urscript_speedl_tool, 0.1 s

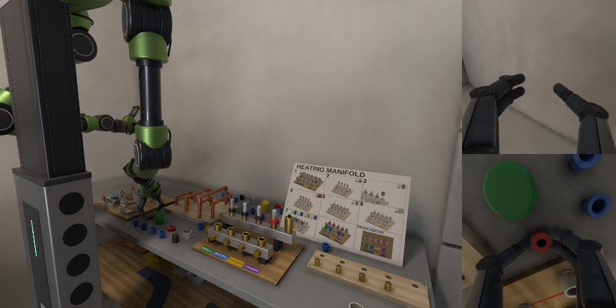R -368 464 1053, -4 100 -3, -84 -5 -54, 25, tips 0 -20 143, 12 21 146, -12 23 146. L -428 2 1247, 50 -47 73, 27 88 38, 44, tips 0 31 145, 12 -30 147, -12 -30 147. Base. Camera 481, 0 17 99, 100 0 0

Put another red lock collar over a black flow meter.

speedl(in_tool([0.011, -0.003, -0.089, 0.00, 0.00, 0.00]), a=5) # right
rq_move(236) # right
set_thumb([0.000, -0.010, 0.003]) # right
set_index([0.000, 0.000, 0.000]) # right
set_middle([0.000, 0.000, 0.000]) # right
speedl(in_tool([0.000, 0.000, 0.000, 0.00, 0.00, 0.00]), a=5) # left
rq_move(165) # left
set_thumb([0.000, 0.000, 0.000]) # left
set_index([0.000, 0.000, 0.000]) # left
set_middle([0.000, 0.000, 0.000]) # left
set_base([0.000, 0.000, 0.00])
